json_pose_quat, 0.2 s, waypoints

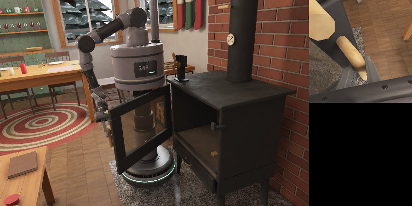R 247 -282 656, 70 4 -71, 6 -100 0, 22. Camera 1407 -395 1249, -89 31 -35, 35 93 -7
{"arm": {"position": [0.247, -0.282, 0.656], "rotation": [0.010, -0.925, -0.030, -0.379], "gripper": 0.022}}

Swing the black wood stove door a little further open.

{"arm": {"position": [0.239, -0.284, 0.654], "rotation": [0.010, -0.926, -0.030, -0.377], "gripper": 0.017}}
